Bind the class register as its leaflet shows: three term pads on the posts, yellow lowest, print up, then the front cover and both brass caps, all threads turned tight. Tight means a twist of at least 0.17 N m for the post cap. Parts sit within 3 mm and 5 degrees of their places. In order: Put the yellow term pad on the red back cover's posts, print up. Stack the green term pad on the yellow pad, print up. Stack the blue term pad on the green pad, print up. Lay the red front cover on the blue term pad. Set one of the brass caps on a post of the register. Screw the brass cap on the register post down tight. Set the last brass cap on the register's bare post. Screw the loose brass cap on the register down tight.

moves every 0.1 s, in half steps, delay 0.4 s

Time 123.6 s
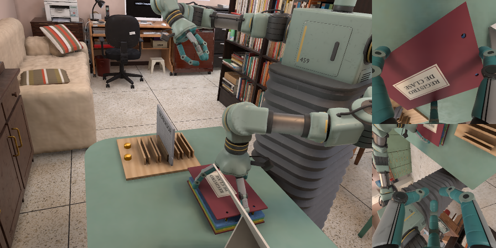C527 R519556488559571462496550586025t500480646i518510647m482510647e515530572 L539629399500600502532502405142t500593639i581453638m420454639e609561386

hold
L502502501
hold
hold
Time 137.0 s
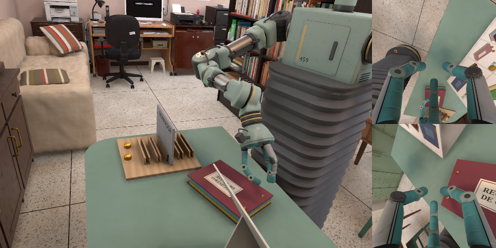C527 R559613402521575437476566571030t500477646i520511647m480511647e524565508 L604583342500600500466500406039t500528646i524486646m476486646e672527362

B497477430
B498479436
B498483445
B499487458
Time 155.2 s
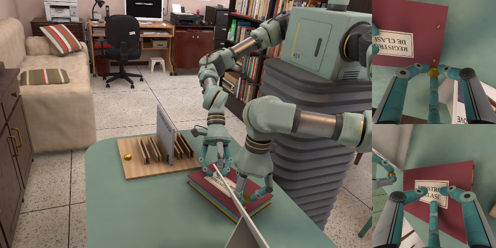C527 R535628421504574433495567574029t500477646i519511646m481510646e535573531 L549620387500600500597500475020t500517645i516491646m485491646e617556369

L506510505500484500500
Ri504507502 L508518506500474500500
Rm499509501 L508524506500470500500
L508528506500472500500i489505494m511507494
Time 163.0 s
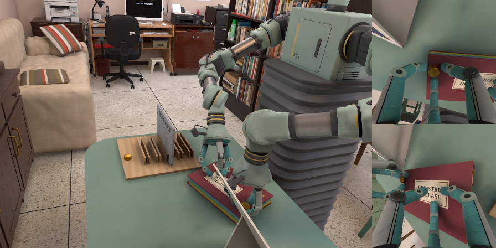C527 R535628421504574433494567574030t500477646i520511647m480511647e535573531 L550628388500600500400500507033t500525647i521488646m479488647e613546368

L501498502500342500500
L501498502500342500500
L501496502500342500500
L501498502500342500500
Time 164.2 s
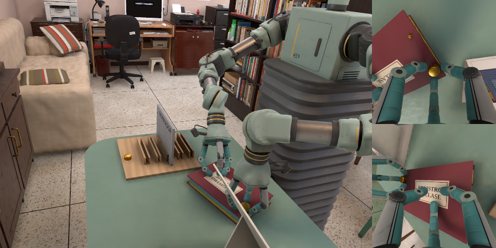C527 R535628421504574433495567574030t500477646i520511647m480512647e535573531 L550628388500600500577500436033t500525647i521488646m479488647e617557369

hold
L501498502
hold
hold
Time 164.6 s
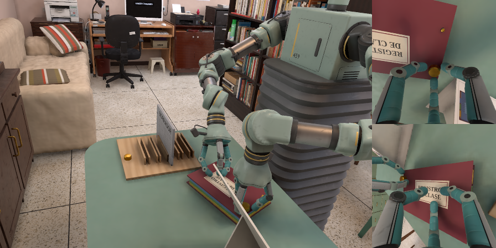C527 R535628421504574433495567574030t500477646i520512647m480512647e535573531 L550628388500600500599500489033t500525647i521488646m479488647e618561370

hold
Lt500491500i494503501m508504500
Lt500488500i491505501m510506500
Ri504507502 Lt500492500i493504501m504503500
Lt500498498i496502497m504503497
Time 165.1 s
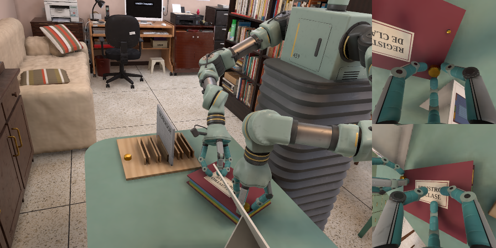C527 R535628421504574433495567574030t500477646i520511647m480512647e535573531 L550629388500600500600500494033t500525647i521488646m479488647e618561371

Lt500494495i493504494m509505494
Lt500494496i494504495
L501496502500524500500i494503497m507504496
Rm492509503 L501496502500568500500
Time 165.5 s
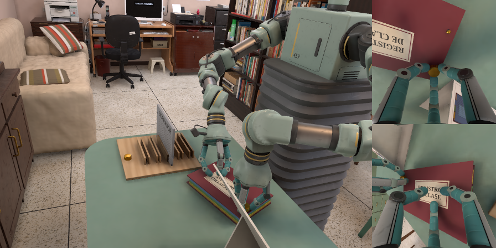C527 R535627421504574433494567574030t500477646i520512647m480512647e535573531 L550628388500600500600500494022t500519648i516491648m484491647e618561370

L501496502500610500500
L501496502500636500500
L501494502500648500500
L501496502500652500500
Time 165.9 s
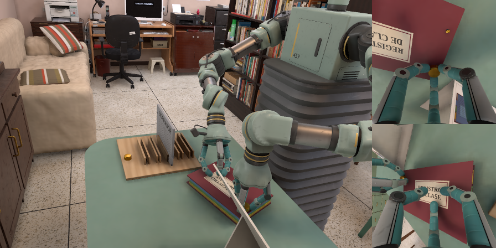C527 R535627421504574433495567574030t500477646i520512647m480512647e535573531 L550629388500600500599500484020t500518646i516491646m484492646e618561370

L501496502500654500500t500493497i493505496m509505496
L501496502500654500500t500492497i492506496m511505495
L501496502500656500500t500492496i492507495
L501496502500656500500
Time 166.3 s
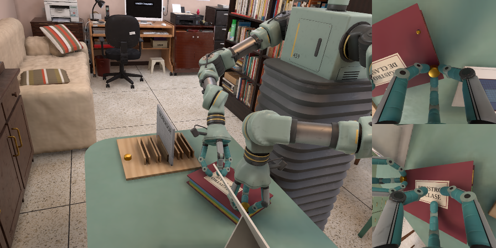C527 R535628421504574433494567574030t500477646i520512647m480512646e535573531 L550629388500600500562500421020t500518646i516490646m484492646e617557369

L501494502500656500500i491506495
L501494502500654500500m510506495
L501494502500654500500e487466498
L501494502500654500500
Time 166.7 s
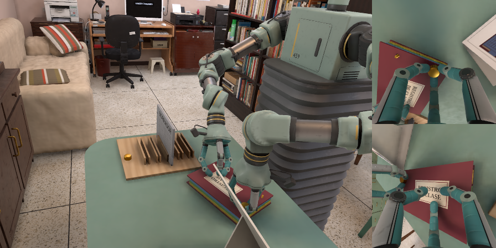C527 R535628421504574433495567574030t500477646i520512647m480512646e535573531 L550629388500600500485500401020t500518646i516491646m485491646e616553369

L500494500500656500500
L500494500500656500500
L501494502501656502500
L501494502501654502500
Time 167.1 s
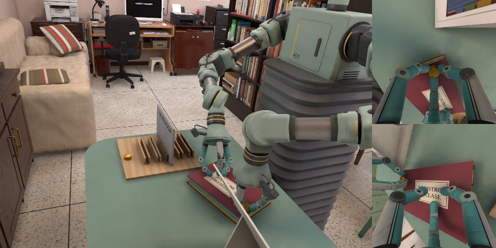C527 R535627421504574433494567574030t500477646i520512647m480512646e535573531 L550629388500600500418500443020t500518646i516491646m485491646e614548368

L501494502501654502500
L500494500500654500500
L501494502500656500500
L501494502500656500500
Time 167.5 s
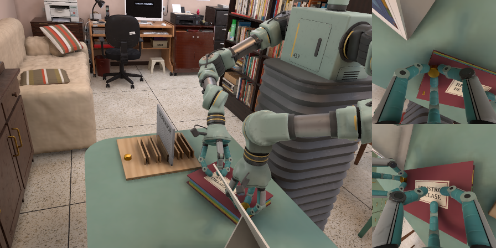C527 R535628421504574433494568574030t500477646i520512647m480512646e535573531 L550629388500600500402500522020t500517645i516491646m485491646e613545368

L501494502500656500500
Rm492508504 L501494502500654500500i492507496m512505494
L501494502500654500500
L501494502501654502500
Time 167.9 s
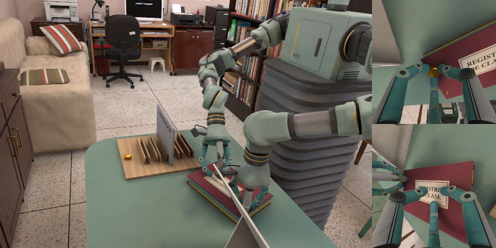C527 R535628421504574433494567574030t500477646i520512647m480512646e535573531 L550629388500600500449500586020t500518646i516491645m484492646e611541368

L499494502501656502500
L501494502500656500500
L501494502500632500500
L501494502500588500500
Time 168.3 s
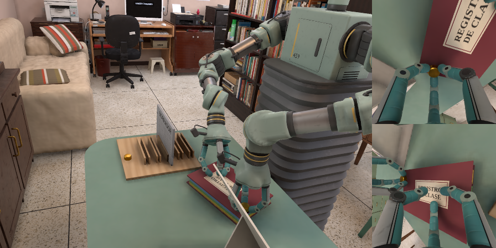C527 R535627421504574433494567574030t500477646i520512647m480511647e535573531 L550629388500600500528500596020t500518646i516491646m485491646e610538368

hold
Lt500495498i496504497m507504496
Rm492509503
hold
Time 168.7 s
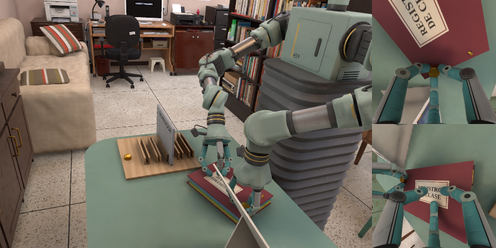C527 R535627421505574433494567574030t500477646i520512647m480511647e535573531 L550629388500600500584500554020t500518646i516491646m485491646e609536369

hold
Lt500497499i497502499m504502499
Lt500499500i500500501m500500501
Lt500502500i501499500m499499500
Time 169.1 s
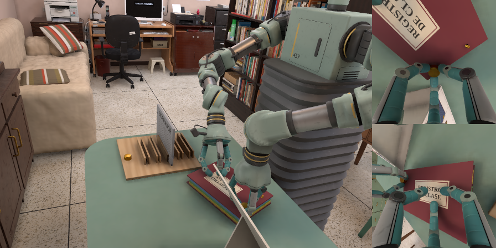C527 R535627421504574433494567574030t500477646i520512647m480512647e535573531 L550629388500600500588500547021t500519646i516491646m484492646e609536369

Lt500503500i502499500m498499500
Lt500504499i504498499m497498499
Li503498500
Ri504506502 Lt500502500m497498500
hold
L501498502500490500500t500501501i501499501
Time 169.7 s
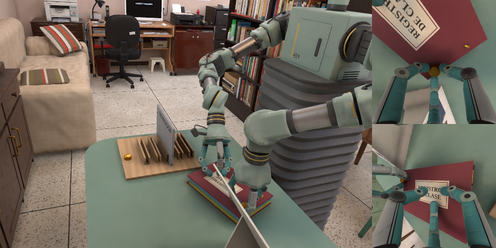C527 R535627421504574433494568574030t500477646i520512647m480512647e535573531 L550628388500600500588500547026t500522646i518490646m482490646e609536369

L501498502500476500500m499499500
L501496502500444500500
L501496502500406500500i501499500
L501496502500374500500
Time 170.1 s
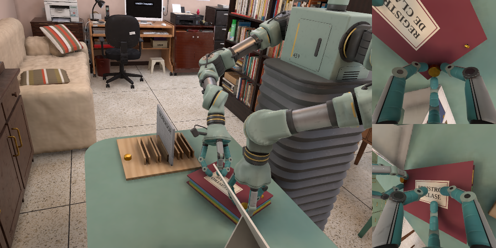C527 R535627421504574433495568574030t500477646i520512647m480511647e535573531 L550628388500600500588500548031t500524646i520489646m479489646e609536369

L501496502500356500500e502514499
L501498502500346500500
L501498502499344498500
L501498502500342500500
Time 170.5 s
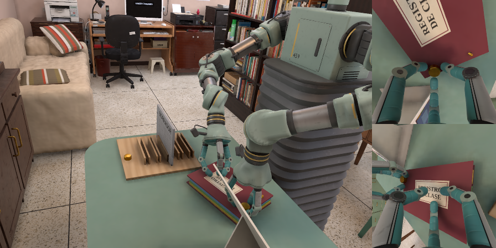C527 R535627421504574433495568574030t500477646i520512647m480512647e535573531 L550628388500600500562500578033t500524647i521488647m479488646e610537368

L501496502500342500500
L502498501500342500500
L502498501500342500500
L502498501500342500500
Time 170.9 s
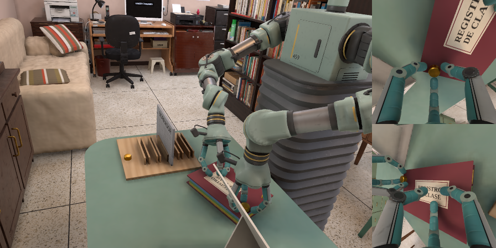C527 R535628421504574433494567574030t500477646i520511647m480511647e535574531 L550628388500600500486500599033t500524647i522488647m479488646e611540368

L501498502500342500500
L501498504500342500500
L501496502499340498500
L501496502499340498500
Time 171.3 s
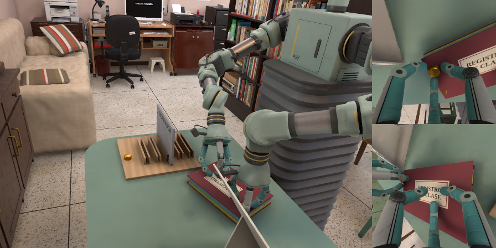C527 R535628421504574433494567574030t500477646i520511647m480511647e535574531 L550628388500600500417500556033t500524647i522488647m479488646e612543368

L501498502499340498500
L501498502498342501500
L501498502498342501500
L501498502500342500500e504520505
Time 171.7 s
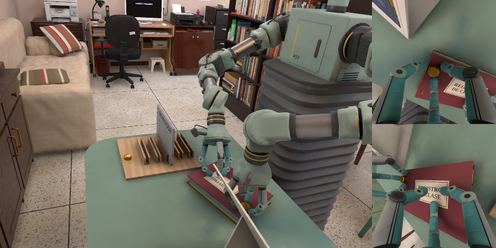C527 R535628421504574433494567574030t500477646i520511647m480511647e535574531 L550628388500600500403500475033t500524647i522488647m479488646e614547368

L501498502500342500500
L501498502500342500500
L501498502500342500500
L501498502500342500500
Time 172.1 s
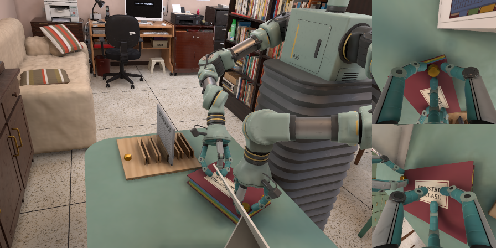C527 R535628421504574433494567574030t500477646i520511647m480511647e535574531 L550628388500600500453500412033t500524647i522488647m479488646e615551368

L501496502500342500500
L501498502500342500500
L501498502500342500500
L501498502500358500500
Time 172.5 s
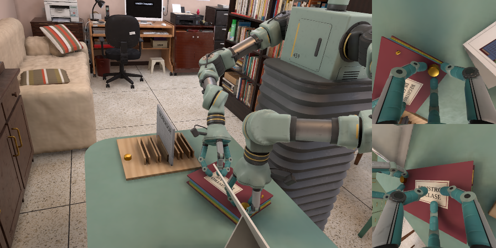C527 R535628421504574433495568574030t500477646i520512647m480511647e535573531 L550628388500600500534500406033t500524647i522488647m479488646e616554369

L502500501500386500500
L502500501500422500500
hold
hold
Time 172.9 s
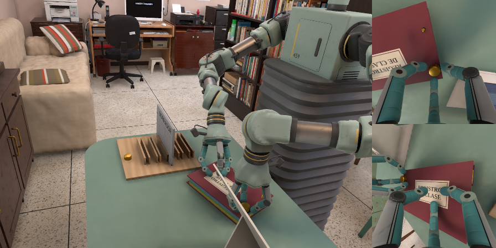C527 R535628421504574433495568574030t500477646i520512647m480511647e535573531 L550628388500600500592500461033t500524647i522488647m479488646e617559370

hold
L501498502
hold
hold
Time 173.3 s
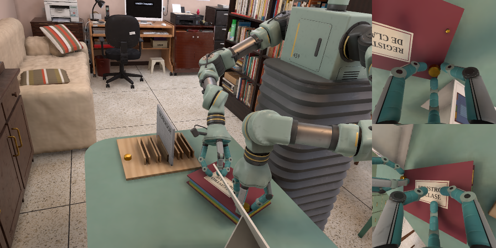C527 R535628421504574433495567574030t500477646i520512647m480511647e535573531 L550629388500600500600500494033t500524647i522488647m479488646e618561370

Lt500491500i493504500m507504500
Lt500496500i498501500m502501500
Lt500495498i493504498m506503498
Lt500500499i495503500m504502500
Li496502500
Li500499500m499499500
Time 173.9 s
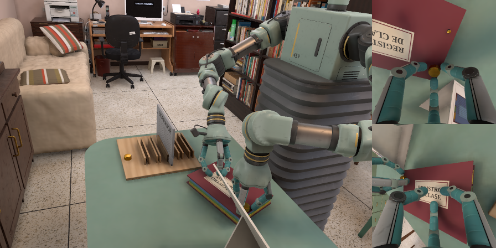C527 R535628421504574433495567574030t500477646i520512647m480511647e535573531 L550629388500600500600500494027t500521647i520489647m481489646e618561371

Lt500496499i496502497m503502498
Lt500492497i491505495m508504495
Lt500491496i489507494m511506494
hold
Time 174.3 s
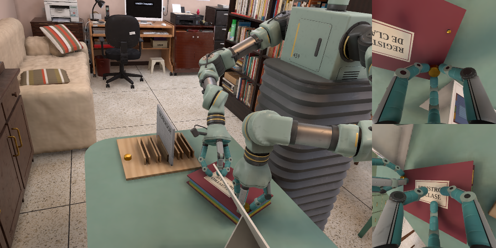C527 R535628421504574433495568574030t500477646i520512647m480511647e535573531 L550629388500600500600500494023t500520646i517491647m484491646e618561371

L501496502500524500500t500493497i491505495m508505496
L501496502500568500500t500495498i493504497m506504498
L501496502500610500500
L501496502500636500500m507503497
L501496502500648500500
L501496502500652500500
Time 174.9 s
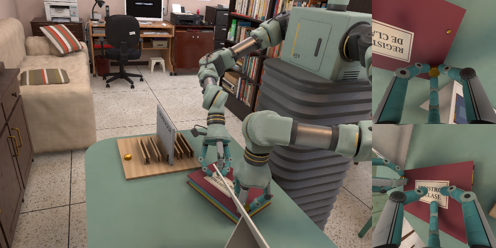C527 R535628421504574433495567574030t500477646i520512647m480511647e535573531 L550629388500600500599500489020t500518646i515491645m484492645e618561370

L501496502500654500500t500493497i491506496m509503496
L501496502500654500500t500492497i490507495m511504495
L500496500500654500500
L500496500500656500500
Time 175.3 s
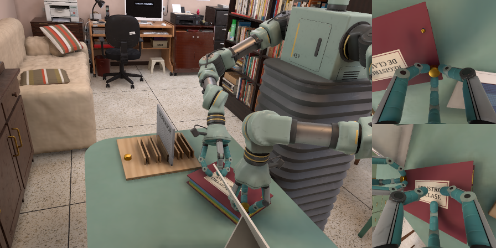C527 R535628421504574433495567574030t500477646i520512647m480511647e535573531 L550629388500600500570500428020t500518646i516491646m484492646e617557369

L501496502501656502500e487470498
L501496502501656502500i489507494
L501496502501654502500
L501496502500654500500
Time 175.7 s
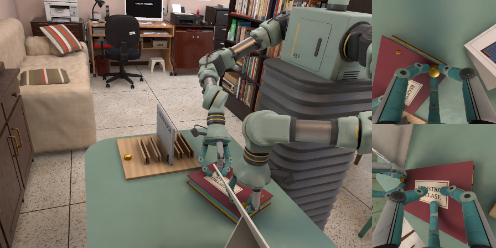C527 R535628421504574433495567574030t500477646i520512647m480511647e535573531 L550629388500600500496500400020t500518646i516491646m485491646e615553369

L501496502500654500500
L501496502500656500500
L501496502500656500500
Ri503506502 L501496502501656502500
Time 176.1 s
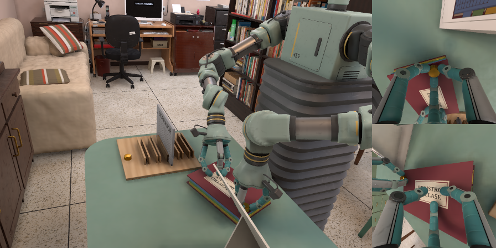C527 R535628421504574433495567574030t500477646i520512647m480511647e536573531 L550629388500600500424500435019t500518646i515491646m485491646e614548368

L501496502501654502500
L501496502501654502500
L501496502500654500500
L501496502500656500500
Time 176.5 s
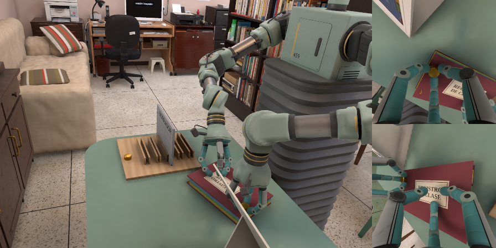C527 R535628421504574433495567574030t500477646i520512647m480511647e536573531 L550629388501600500401501511019t500518646i515491646m485491646e613545368

L501496502500656500500
L501496502500656500500
L501496502500656500500
L501496502500654500500e481478506
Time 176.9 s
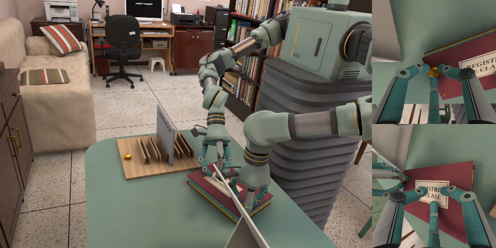C527 R535628421504574433495567574030t500477646i520512647m480511647e536573531 L550629388500600500440500580019t500518646i515491646m485491646e611542368

L501496502500654500500
L501496502500654500500
L501496502500632500500m512505494
Rm492510503 L501496502500588500500
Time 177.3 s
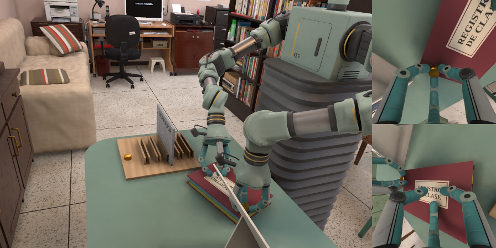C527 R535628421504574433495567574030t500477646i520511647m480511647e536573531 L550629388500600500518500598019t500518646i515491646m484491646e610538368

hold
Lt500495498i494505497m508502497
hold
Ri504506502m493510504
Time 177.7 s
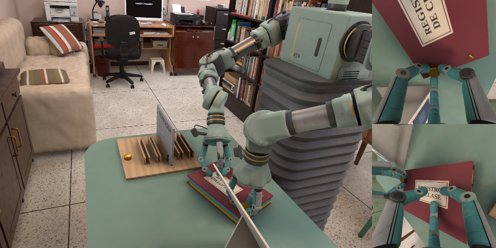C527 R535628421504574433495567574030t500477646i520511647m480511647e535573531 L550629388500600500581500559019t500518646i515491646m484492646e608535369

hold
Lt500497499i497502499m504501499
Lt500501500i499500500m500501500
Ri504506501 Lt500502500i501499500m499499500
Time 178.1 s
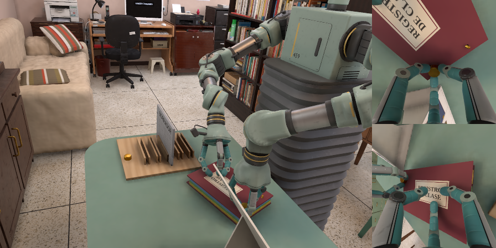C527 R535627421504574433495567574030t500477646i520512647m480512647e535573531 L550629388500600500588500548020t500518646i516491646m484491646e608535369

Lt500503500i502499500m498499500
Lt500503500i504498500m497498500
Lt500503500m497498500
Ri503506502m492510503 Lt500503500
Li502499500m498498500
hold
Ri502505502 Li501499500
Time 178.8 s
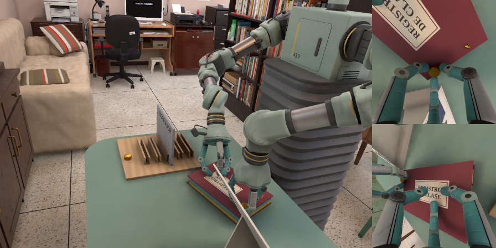C527 R535627421504574433495568574030t500477646i521512646m480511647e535573531 L550629388500600500588500548028t500523647i519489646m481490646e608535369

L501496502500492500500i501499500
L501494502500476500500
L501494502500444500500m499500500
L501496502500406500500
L502496501500374500500
Rm493510503 L502498499500356500500
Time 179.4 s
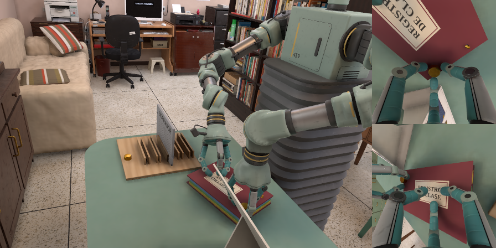C527 R535627421504574433495567574030t500477646i520512646m480511647e535573531 L550629388500600500587500549033t500525647i521488646m479488646e608535369

L500496500500346500500
L501498502500344500500
L501496502500342500500
L501498504500342500500
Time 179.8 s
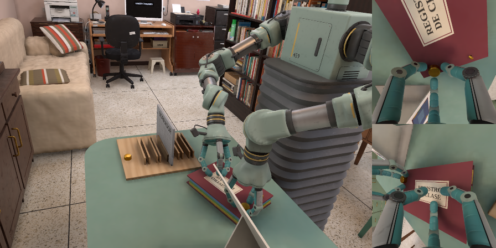C527 R535627421504574433495567574030t500477646i520512646m480511647e535573531 L550628388500600500554500584033t500525647i521488646m478488646e610537368

L501498502498342501500e502520501
L502498501500342500500
Ri502504502 L501498502500342500500
L501498502500340500500
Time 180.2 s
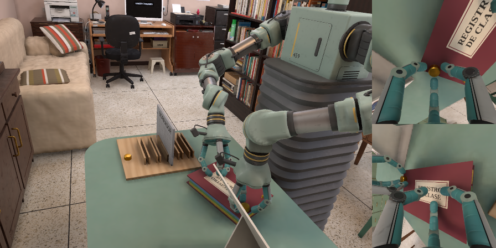C527 R535627421504574433495567574030t500477646i520512647m480511647e535573531 L550628388500600500475500597034t500525647i521488646m478488646e611541368

L501498502500342500500
Rm494511502 L501498502499342498500
L501498502499342498500
L501496502499342498500
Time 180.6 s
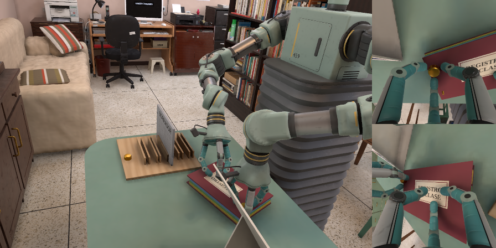C527 R535627421504574433495567574030t500477646i520512647m480511647e535573531 L550628388500600500412500547034t500525647i521488646m478488646e613544368

L501496502498342501500
Ri503505502 L501496502498342501500e503520503
L502498501500340500500
Rm495510503 L501498502500340500500
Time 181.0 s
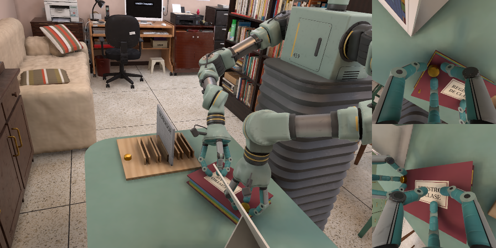C527 R535628421504574433495567574030t500477646i520511647m479511646e535573531 L550628388500600500406500466034t500525647i521488646m478488646e614548368

L502498501500340500500
Ri504505502 L501498502500342500500
L501498504500342500500
Rm496511503 L501498502500342500500
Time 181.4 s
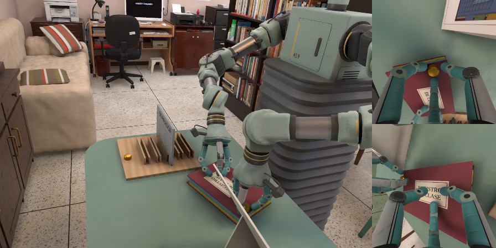C527 R535628421504574433495568574030t500477646i520511647m479512646e535573531 L550628388500600500463500407034t500525647i521488646m478488646e615551368

L501498502500342500500
L501498502500342500500
L501498502500358500500
L501502502500386500500
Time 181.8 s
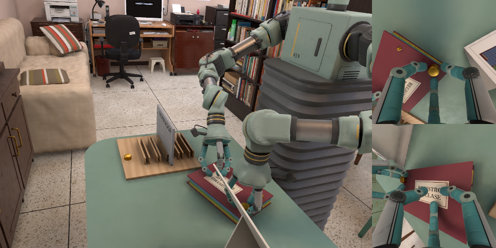C527 R535628421504574433495567574030t500477646i520511647m479511646e536573531 L550628388500600500544500410034t500525647i521488646m478488646e616555369

L501502502500424500500
L502502501500458500500
hold
hold
